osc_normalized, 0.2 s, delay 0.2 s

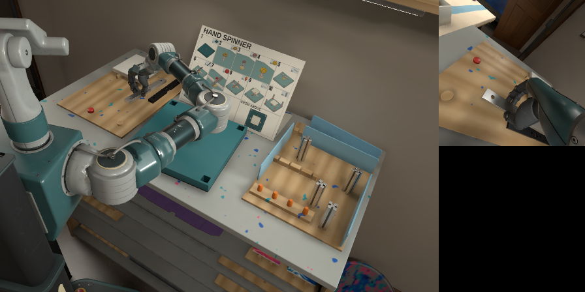R 630 4 921, 0 0 -100, 43 90 0, 18, tips 15 28 124, 23 61 126, 6 62 125, -10 40 60, -21 40 54. Base. Camera -406 -443 1708, 72 9 -68, 20 -98 9

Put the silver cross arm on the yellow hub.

[-0.119, -0.158, 0.091, -0.014, -0.012, -0.289, 0.94, 0.000, 0.000, 0.000, 0.000, 0.000, 0.000, 0.000, 0.000, 0.000, 0.000, 0.004, -0.008, -0.002, 0.005, -0.011, 0.000, 0.000, 0.000]
